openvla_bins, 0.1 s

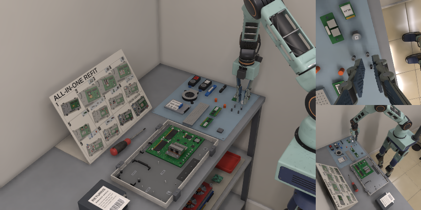R 367 -29 1710, 3 80 59, 82 31 -47, 18. Base. Camera 1077, -3 -80 -60

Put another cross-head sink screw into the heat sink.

128 128 128 128 128 128 33 128 128 128
